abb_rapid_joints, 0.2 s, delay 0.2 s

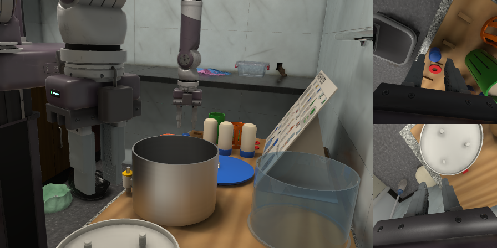R joints 28 34 20 91 0 34 -5, 434 -388 204, 0 0 -100, 39 92 0, 28. L joints 29 41 32 106 -38 0 -65, 325 335 72, 0 0 -100, 96 28 0, 39. Torso joints 803. Base. Camera 636 -704 375, -28 92 -27, 95 30 4
T_ROB_R: MoveAbsJ [28.1,34.3,20.1,91.1,0.0,34.2,-5.1], vmax, fine, tool0;
T_ROB_R: g_MoveTo 28.4;
T_ROB_L: MoveAbsJ [29.0,41.3,32.4,106.3,-37.9,-0.1,-64.7], vmax, fine, tool0;
T_ROB_L: g_MoveTo 39.1;
Set_torso [802.7];
Set_base [0.0,0.0,0.0];

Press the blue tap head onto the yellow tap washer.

T_ROB_R: MoveAbsJ [28.1,34.4,20.1,91.0,0.0,34.2,-5.1], vmax, fine, tool0;
T_ROB_L: MoveAbsJ [28.9,40.7,36.0,103.1,-37.9,0.1,-64.6], vmax, fine, tool0;
Set_base [-0.1,-0.1,0.0];
